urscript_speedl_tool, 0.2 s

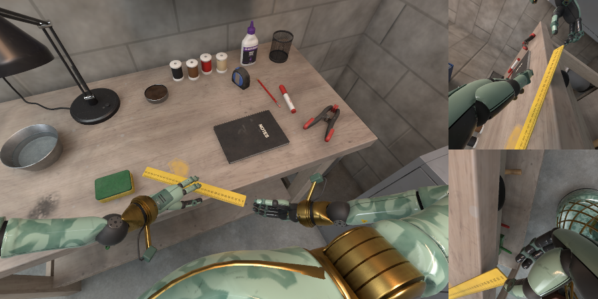R 92 584 187, -97 3 24, 2 100 -1, 26, tips 13 20 105, 17 59 106, 4 59 105. L -115 555 198, 9 94 34, -71 30 -63, 11, tips 58 -73 73, 25 -93 100, 6 -100 106. Camera 588, 0 85 53, 100 0 0

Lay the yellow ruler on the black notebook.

speedl(in_tool([-0.009, 0.007, 0.016, 0.00, 0.00, 0.00]), a=5) # right
rq_move(171) # right
set_thumb([0.000, 0.000, 0.000]) # right
set_index([0.000, 0.000, 0.000]) # right
set_middle([0.000, 0.000, 0.000]) # right
speedl(in_tool([-0.162, 0.086, -0.129, 0.31, -0.04, -0.46]), a=5) # left
rq_move(218) # left
set_thumb([0.000, 0.000, 0.000]) # left
set_index([0.000, 0.000, 0.000]) # left
set_middle([0.000, 0.000, 0.000]) # left
